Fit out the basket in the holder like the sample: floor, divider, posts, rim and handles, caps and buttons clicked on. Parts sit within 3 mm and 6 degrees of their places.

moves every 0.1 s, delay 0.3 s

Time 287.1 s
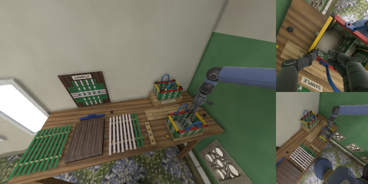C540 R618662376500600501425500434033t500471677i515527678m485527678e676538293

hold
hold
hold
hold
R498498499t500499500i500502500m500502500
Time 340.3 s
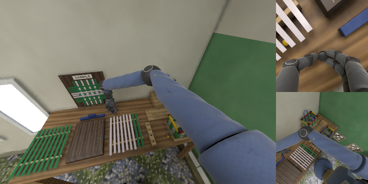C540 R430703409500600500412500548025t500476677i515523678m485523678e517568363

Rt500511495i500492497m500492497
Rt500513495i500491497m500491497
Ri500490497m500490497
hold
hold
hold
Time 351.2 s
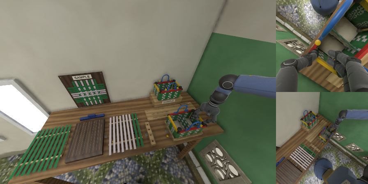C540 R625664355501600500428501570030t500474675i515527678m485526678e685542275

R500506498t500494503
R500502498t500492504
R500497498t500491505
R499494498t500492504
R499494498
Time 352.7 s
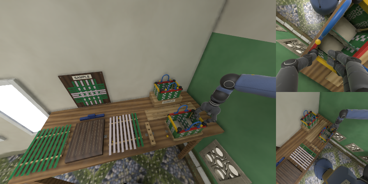C540 R625662355500600500428500570032t500472677i515527678m485526678e685542273

R488465497
R478460495
R466462495e493482512
R457468493
R452474493
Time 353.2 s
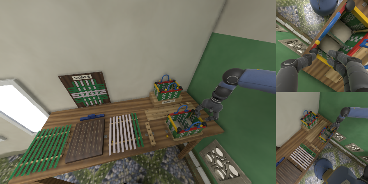C540 R622652354500600501428500570035t500471677i515529678m485528678e685539272

R450479492
R449483491e483483530
R448488491e481482532
R448497491e478486535
R448506492
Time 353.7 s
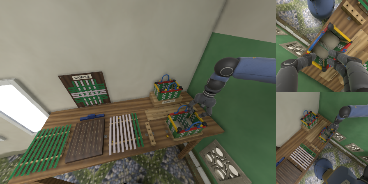C540 R597637351501600501428500570035t500471677i515529678m485528678e678527286

R453518493500502501500
R458528494501504502500
R466537495503509503500e487519526
R472542495505513504500e494525518
R478545495507516504500e497531514
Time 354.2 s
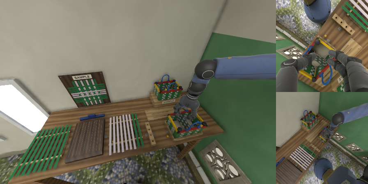C540 R573642347501600501430500571035t500471677i515529678m485528678e665524307

R484547496507517504500e500535510
R488547498507518505500e504537504
R491547499507518505500e504538502
R494546499507517504500
R496544499506515503500
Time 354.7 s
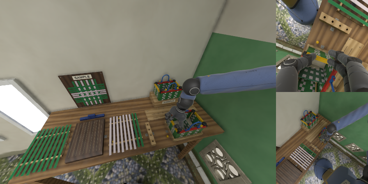C540 R562664346497599510449490586035t500471677i515529678m485528678e661535316

R497539498505513503500
R498533499505510502500e504529497
R500524499504507502500e504520495
R499517499503505501500
R500509499
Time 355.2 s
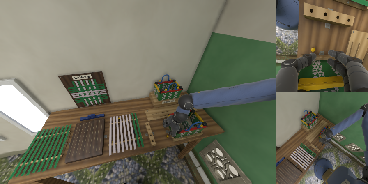C540 R559688347495598521476478595035t500471677i515529678m485528678e659556320

hold
hold
hold
hold
hold
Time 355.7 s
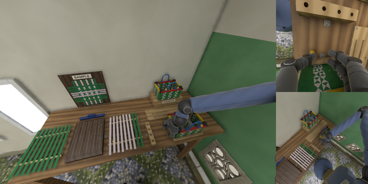C540 R559691347496597524481476595035t500471677i515529678m485528678e659558320

hold
R499499499
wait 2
R499500499
R500502499e508510492
R500504499e509516489
R500505499500500501500e509515487
R499504499e507510490
R499504499e506509492
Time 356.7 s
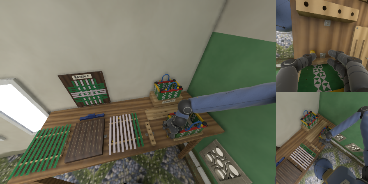C540 R560692347495597524481476595035t500471677i515529678m485528678e660559320

R499502500
R499502499
R499501499
R499501498
R499501499
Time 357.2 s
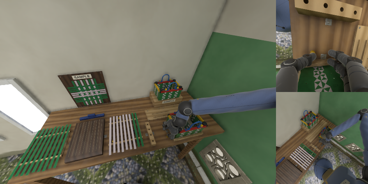C540 R560695347495597524481476595035t500471677i515529678m485528678e662564317

R499501499
R499501499
R499498499t500499500
hold
hold
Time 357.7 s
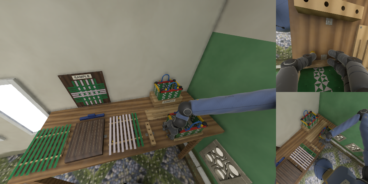C540 R560696347495597524481476595035t500471677i515529678m485528678e662565317

hold
hold
hold
R498500499
R498502499
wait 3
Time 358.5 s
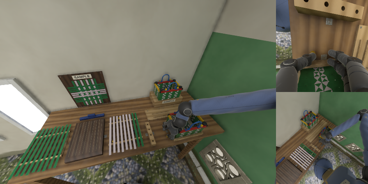C540 R560696347495597524481476595036t500470677i515529678m485528678e662565317

R497500499
R494500498t500498501
R491501498t500497501
R491499497
R494494496499500499500
R498489495497501499500
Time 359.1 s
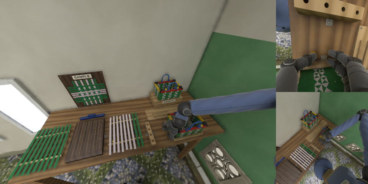C540 R559696347495597523481476595034t500472676i515529678m485528678e661566318

R501491492492500498500
R504497489487500497500t500501500
R505500488485500496500e490491512
R504500489486501496500e490493512
Re494496507
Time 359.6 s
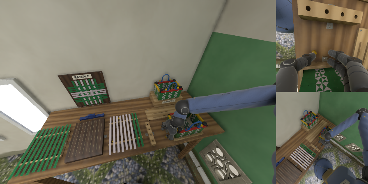C540 R557694344496598518481481596037t500469677i515529678m485528678e658563322

R500499497497500499500
hold
hold
Rt500506500i500495500m500495500
R499501499i500494500
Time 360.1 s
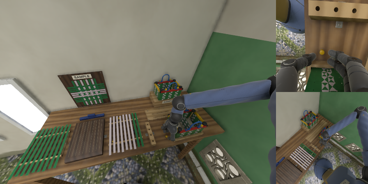C540 R559694340500600500481500598036t500470677i515529678m485528678e654560326

R500502500t500506500m500495500
R501503500t500503499i500498499m500498499
R501503500t500507498i500495499m500495499
R500504499t500501500i500498500m500498500
R499504499
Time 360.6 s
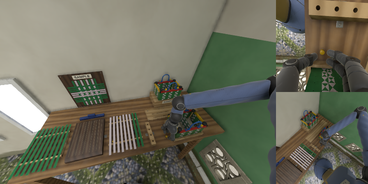C540 R560695340500600500481500598025t500476677i515523678m485524678e654561326

R499504499
R499504499
R499504499
R499505499
R499505499
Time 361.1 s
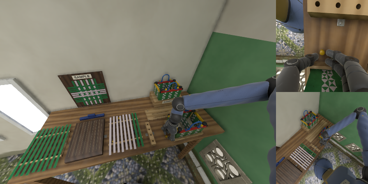C540 R560698340500600500481500598021t500478677i515521678m485521678e654563326

R499504499
R499503499
R499502499
R499501500
R499501500
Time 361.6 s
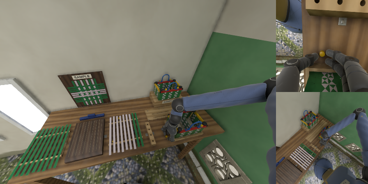C540 R560701340500600500481500598021t500477677i515521678m485521678e654565326

R499501499
R499499499
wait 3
Rt500499499
hold
Rt500505500i500495500m500495500
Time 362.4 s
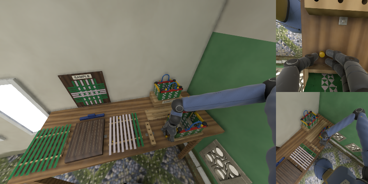C540 R560702340500600500481500598022t500477676i515521678m485521678e654566326

R500498499t500504500
Ri500495500m500495500
Rt500505500i500494500m500495500
Ri500495500m500495500
Rt500499500i500499500m500495500
Rm500495500
Rm500495500
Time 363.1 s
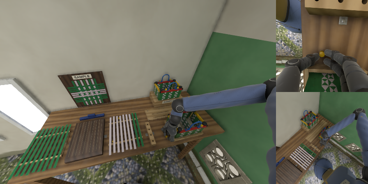C540 R560702340500600500481500598012t500482677i515516679m485515678e654566326

Rm500495500
Rt500506498i500495498m500497498
Rt500511496i500490496m500495496
Rt500515494i500487495m500492495
Rt500513495m500494497
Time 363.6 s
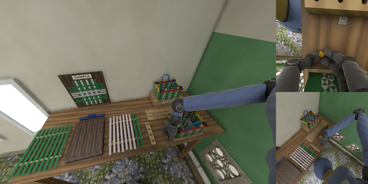C540 R560702340500600500481500598010t500480677i515516679m485508678e654566326

Rt500511496i500486495
R499497499
R499492499i500485494
R499487499i500484494m500499500
R499485499
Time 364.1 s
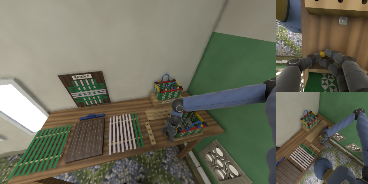C540 R560701340500600500481500598001t500485675i515516679m485501674e654565326

R499488499
hold
R499497500
hold
hold
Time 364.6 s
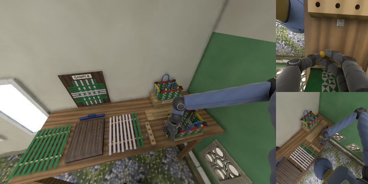C540 R560696340500600500481500598001t500485675i515516679m485500674e655563326

R499488499500493500500
R499476499499487500500
R499469499499484500500
R499468499499482501500e505478495
R499468499499481501500e506476493
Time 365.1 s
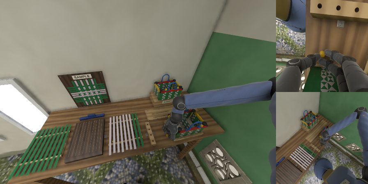C540 R560693340500600500474500597001t500485675i515516679m485500674e655562325

R499469500499481500500
R499470499499481500500
R498470499499481500500
R499471499499481501500
R498472500499481501500
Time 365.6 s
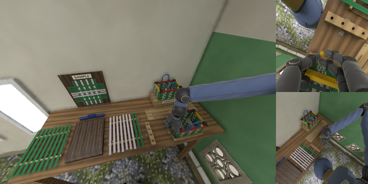C540 R560677340499600499444501583001t500485675i515516679m485500674e657550323

R499472500499481500500e504482494
R499473500500481500500e503481494
R498473499499481500500e503483494
R499474499499481500500i500483493e504485493
R499474499499481501500e502483492
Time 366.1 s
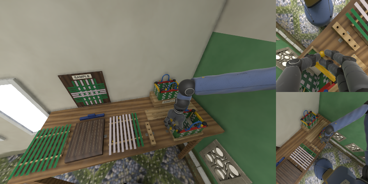C540 R560662340499600497417500556001t500485675i515516679m485500674e658539320

R499474499499482501500e501476492
R499474499499482500500e499470493
R498474500499481500500e500473493
R498475500499481500500
R498475500499481501500
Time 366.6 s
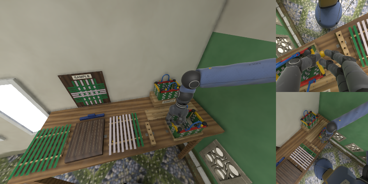C540 R560650340498600496404500528001t500485675i515516679m485500674e658530318

R499475499499481501500e503486491
R500475498499481500500e500477491
R499474500500481500500e497470490
R499475501500482500500e497475490
R500476505499482500500e501483491
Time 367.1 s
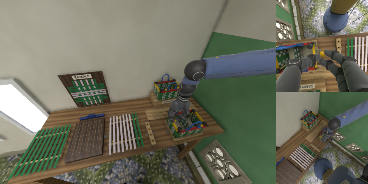C540 R560637340499600494400498493001t500485675i515516679m485500674e657519315

R503480509499481501500e502491492
R506488515499481501500t500509497e502496495
R508498518499481500500
R508505519499481500500
R508509519500481500500
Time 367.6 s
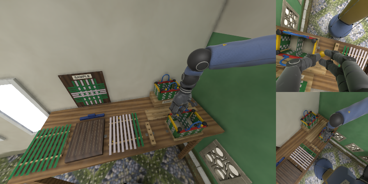C540 R562626344500600494409497460001t500485675i515516679m485500674e656507311

R508512518500481501500
R507513517500481501500e499507505
R507514517500481500500
R507515517501481500500
R507516516500482500500
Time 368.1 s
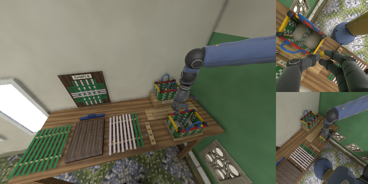C540 R567630354501600492428495431001t500484676i515515679m485500674e655509313

R507516517500481501500
R507517517500481501500
R508517517500481501500e497506506
R507517517501481500500t500510496i500482492m500499500e495507508
R507518518501481500500e499516508
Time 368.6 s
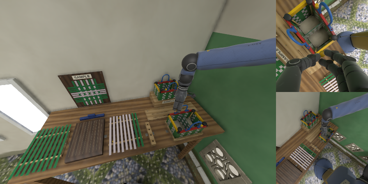C540 R571639363503600491456494411001t500484676i515515679m485500674e653512317

R507520517500481501500e500520508
R508522517500481501500
R507523514500482500500
R504523511500484500500
R502520506501488500500
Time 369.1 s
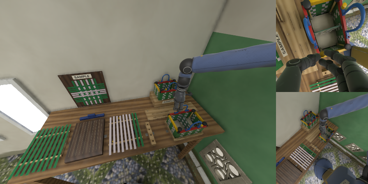C540 R576649373504600492489492401001t500484676i515515678m485500674e651518322

R500515502501493500500
R500508499501497500500
R499502499
hold
hold
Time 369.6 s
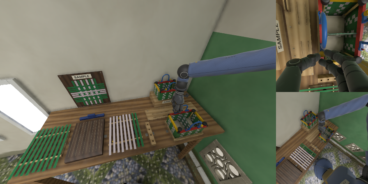C540 R578661377506600493511492401001t500484676i515515678m485500674e649524326

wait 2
R499500498
R499501497
R499501497
R499501499
R499501499
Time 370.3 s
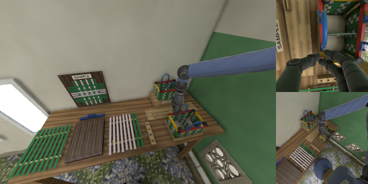C540 R578661377505600493511493401001t500484676i515515678m485500674e649524326

R499502499
R499502499
R499502499e500501501
R499502499
R499502499
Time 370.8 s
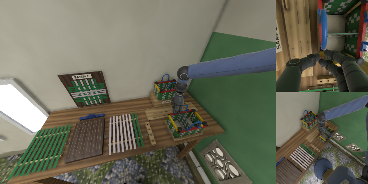C540 R578662377505600493511493401001t500484676i515515678m485500674e649525326

hold
R499500499
R499499499
hold
hold
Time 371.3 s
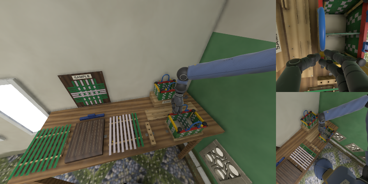C540 R578664377506600493511493401001t500484676i515515678m485500674e648526327

hold
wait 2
Rt500506498i500490496
R498498498t500501500i500499500
Rt500499500i500501500m500501500
R499499499t500497500i500502500m500503500
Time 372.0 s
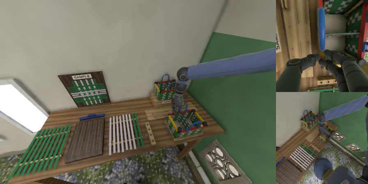C540 R578664377505600493511493401001t500484676i515515678m485500674e649526327

Rt500496499i500503499m500505500
Rt500496500i500503500m500505501
Rt500497500i500503500
Rt500500501i500501500m500511502
Rm500512503
